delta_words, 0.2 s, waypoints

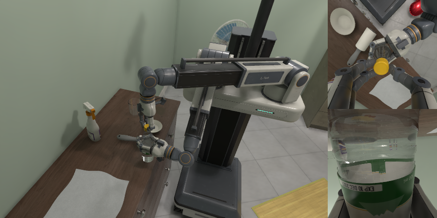R -84 723 680, -89 1 45, -45 0 -89, 0, tips 0 -7 140, 12 0 141, -12 0 141. L -42 616 656, -1 100 0, 44 1 -90, 20, tips 0 18 144, 12 -20 146, -12 -17 146. Camera 832, 3 62 79, 100 -5 0

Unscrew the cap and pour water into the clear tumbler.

R right 1 down 2 tipaway 0t500525483i500488495m500489495 L right 1 up 1 near 1 ccw 26 close 15t500466480i500530485m500528487
